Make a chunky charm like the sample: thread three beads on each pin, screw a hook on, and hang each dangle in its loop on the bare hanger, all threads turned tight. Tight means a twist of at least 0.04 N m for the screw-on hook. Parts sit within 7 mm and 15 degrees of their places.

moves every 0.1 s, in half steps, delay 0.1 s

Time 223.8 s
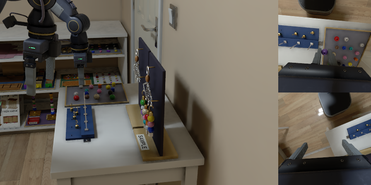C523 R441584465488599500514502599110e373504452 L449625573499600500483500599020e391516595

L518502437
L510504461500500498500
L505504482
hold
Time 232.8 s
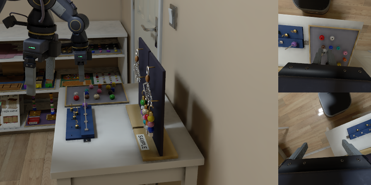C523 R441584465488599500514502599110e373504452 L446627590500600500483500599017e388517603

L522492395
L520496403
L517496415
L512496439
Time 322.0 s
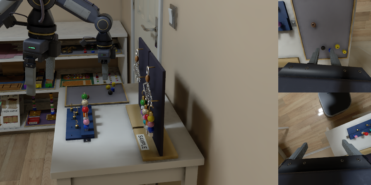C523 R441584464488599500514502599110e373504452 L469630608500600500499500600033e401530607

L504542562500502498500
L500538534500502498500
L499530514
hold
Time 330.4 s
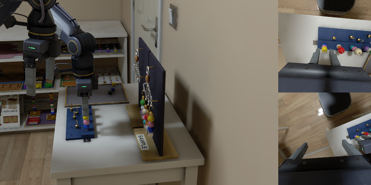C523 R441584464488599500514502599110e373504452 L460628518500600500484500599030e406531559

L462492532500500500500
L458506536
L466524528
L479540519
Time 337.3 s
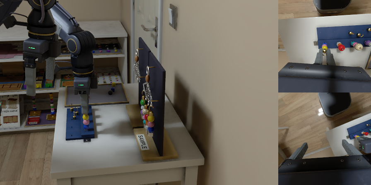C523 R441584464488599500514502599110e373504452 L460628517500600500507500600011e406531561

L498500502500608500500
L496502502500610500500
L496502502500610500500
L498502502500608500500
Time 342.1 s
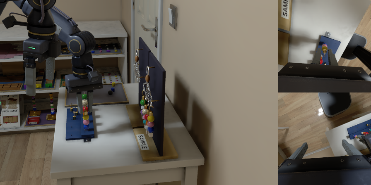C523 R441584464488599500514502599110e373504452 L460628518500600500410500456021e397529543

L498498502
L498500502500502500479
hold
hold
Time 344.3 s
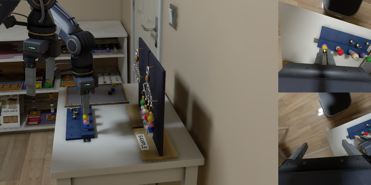C523 R441584464488599500514502599110e373504452 L460628517501600500475501597011e405530558

L498498502500610502500
L498500502500610500500
L498500502500610500500
L498500502500610500500
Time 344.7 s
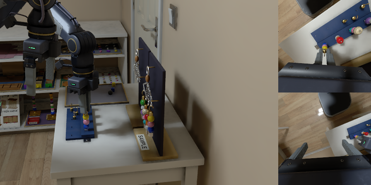C523 R441584464488599500514502599110e373504452 L460628517500600499553501585011e408532564

L498498502500610500500
L498498502500610500500
L498498502500610500500
L498498502500610500500
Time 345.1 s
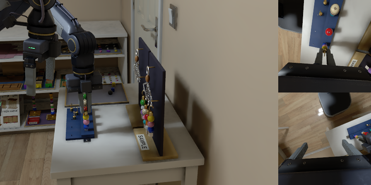C523 R441584464488599500514502599110e373504452 L460628517499600500598501521011e411536569

L496498502500608500500
L496498502500610500500e517522525
L498498502500610500500
L498498502500610502500
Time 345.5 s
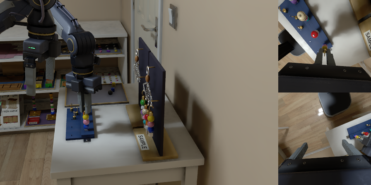C523 R441584464488599500514502599110e373504452 L460628517500600500583500444011e414539574

L498500502500608502500
L498500502500608500500
L498498502498586500500
L498498502500562500510
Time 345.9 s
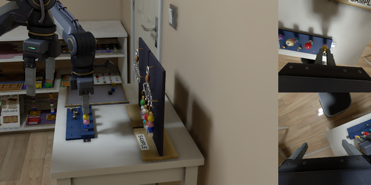C523 R441584464488599500514502599110e373504452 L460628517500600500520500402011e417543577

L496498502500536500500
hold
hold
hold
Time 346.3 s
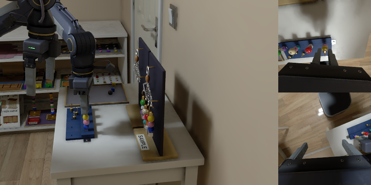C523 R441584464488599500514502599110e373504452 L460628518500600500498500400021e417545579

hold
L498500500500496500500
L498500500500478500500
L498498502500454500500
L500496502500426500500
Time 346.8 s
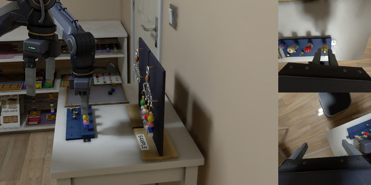C523 R441584464488599500514502599110e373504452 L460628517500600500509500400021e417544578

L498498502500406500500
L498498500500396498500e493486488
L498498502500394498500
L498498502500392500500
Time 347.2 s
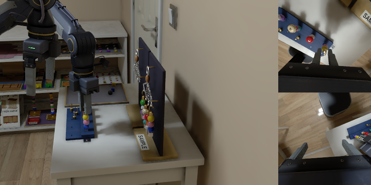C523 R441584464488599500514502599110e373504452 L460628517500600500570500429021e415541576

L498498502500394500500
L498498502500394500500
L498498500500394500500
L498498502500396500500
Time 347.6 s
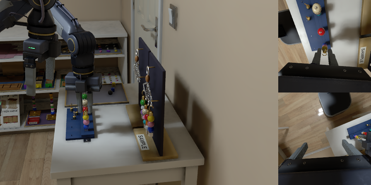C523 R441584464488599500514502599110e373504452 L460628518500600500600500500021e413537572

L498498502500394500500
L498498502500392500500
L498498500500394500500
L498498502500394500500
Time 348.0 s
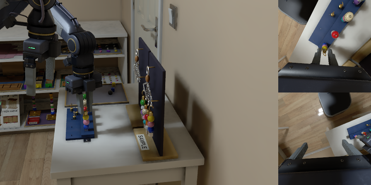C523 R441584464488599500514502599110e373504452 L460628517500600499571501570021e410534567

L498498502500394500500
L498498502500394500500
L498500502502394500500
L498500502502394500500e485494475
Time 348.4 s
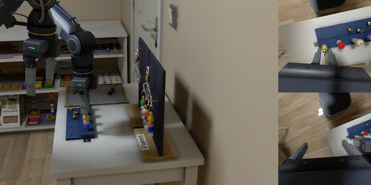C523 R441584464488599500514502599110e373504452 L460628517500600499500501600021e407531561

L498498500500394498500
L498498502500392498500
L498498502500392500500
L498500502500392500500
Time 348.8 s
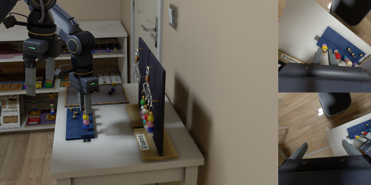C523 R441584464488599500514502599110e373504452 L460628517500600500430500572021e403529555

L498498502500396500500
L496498502500416498500
L498498502500438498500
L498498502500468500500
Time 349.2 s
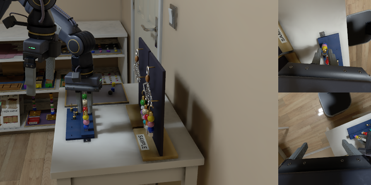C523 R441584464488599500514502599110e373504452 L460628517501600500401500511021e400529549

hold
hold
L498500502500500500479
hold
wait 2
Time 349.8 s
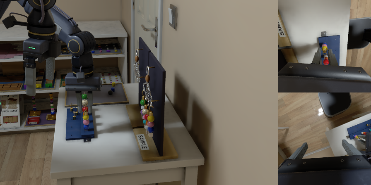C523 R441584464488599500514502599110e373504452 L460628517500600500400500501021e400529548

hold
hold
hold
hold
L498498502500522500500
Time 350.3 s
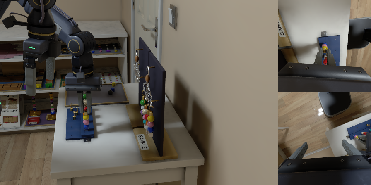C523 R441584464488599500514502599110e373504452 L460628517500600500400500502012e400529548

L498498502500548500500
L498498502500574500500
L498498502498596500500
L498498502498604500500
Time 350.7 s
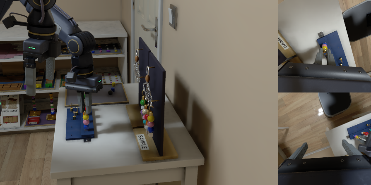C523 R441584464488599500514502599110e373504452 L460628517500600500409500541012e401529550

L498498502500606500500
L496498500500606500500
L496498500500606500500e522512533
L498498502500608502500
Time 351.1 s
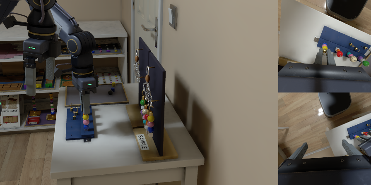C523 R441584464488599500514502599110e373504452 L460628517501600500465501593012e404530557

L498498502500608502500
L498500502500606500500
L498500502500604500500
L498500502500604500500
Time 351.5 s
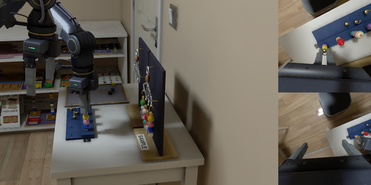C523 R441584464488599500514502599110e373504452 L460628517500600500542500591012e408532564

L498500502500606500500
L498498502500608500500
L498498502500608500500
L498498502500608500500
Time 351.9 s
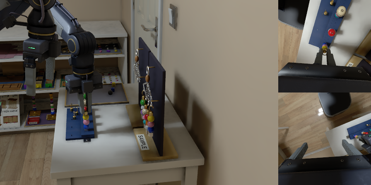C523 R441584464488599500514502599110e373504452 L460628517499600500593501536012e411535568

L498500502500608500500
L498500502500606500500
L498498502500606500500
L498500502500604500500
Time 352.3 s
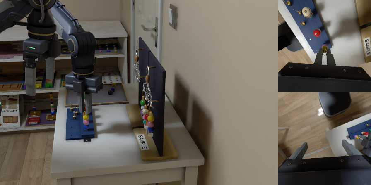C523 R441584464488599500514502599110e373504452 L460628517499600500591501459012e414539573

L498500502500608500500e515524521
L498500502500606500500
L498500502500602500500
L498500502500586500500
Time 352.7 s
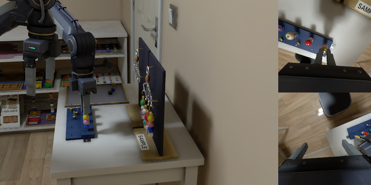C523 R441584464488599500514502599110e373504452 L460628517500600501536501407012e416543576

L496500502500564500510
L498498502500534500509
hold
L498498502
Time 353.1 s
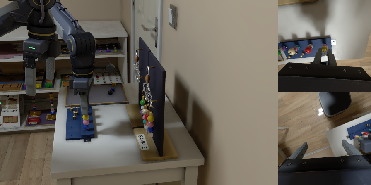C523 R441584464488599500514502599110e373504452 L460628517500600501498501400022e417545578

L496498502500496500500
L498498502500478500500
L498498500500454500500
L498498500500426500500
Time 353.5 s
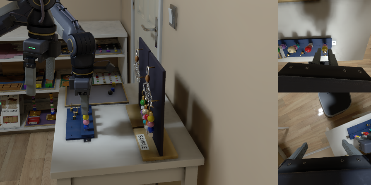C523 R441584464488599500514502599110e373504452 L460628518500600501509501400021e417545578

L498498502500404500500
L498498502500394498500
L498498502500394498500e491486487
L498498500500394500500
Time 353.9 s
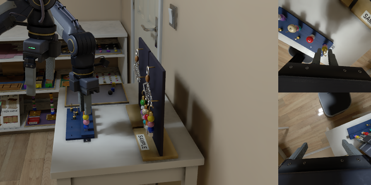C523 R441584464488599500514502599110e373504452 L460628517500600501570501429021e415541575

L498500502500392500500
L498498502500392500500
L498498502500392498500
L498498502500392498500
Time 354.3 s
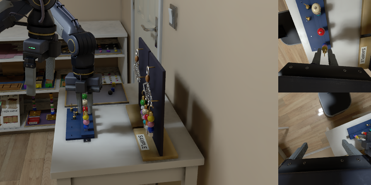C523 R441584464488599500514502599110e373504452 L460628517499600500600501499021e413538572

L498498502500394500500
L498498502500392500500
L498498500500394500500
L498498500500394500500
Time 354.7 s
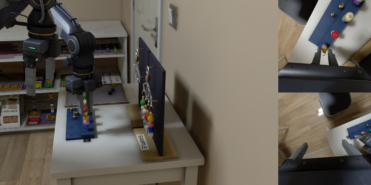C523 R441584464488599500514502599110e373504452 L460628517500600500571500570021e410534567

L498498502500394500500
L498498502500394498500e489490481
L498498502500394498500
L498500502500394500500
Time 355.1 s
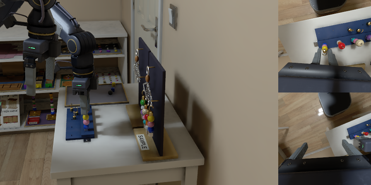C523 R441584464488599500514502599110e373504452 L460628517500600500501500600021e407532562

L496500502500392500500
L498498502500394500500
L498498502500394500500
L498498502500394500500
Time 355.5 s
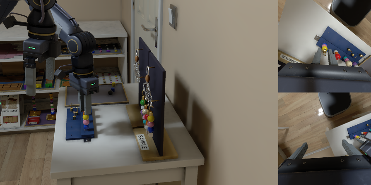C523 R441584464488599500514502599110e373504452 L460628517500600500429500571021e404530556

L498498502500398498500
L498498502500416498500
L498498502500438500500
L498498502500466500500
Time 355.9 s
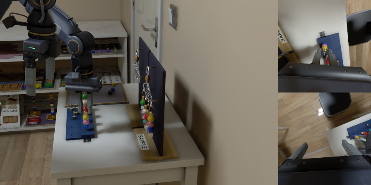C523 R441584464488599500514502599110e373504452 L460628517500600500401500511021e400529550

hold
hold
L498498500500500500479
hold
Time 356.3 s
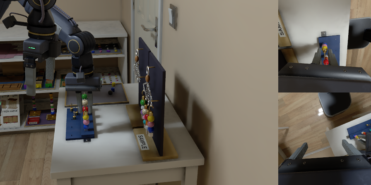C523 R441584464488599500514502599110e373504452 L460628518500600500400500502021e400529548

hold
L498500502
hold
hold
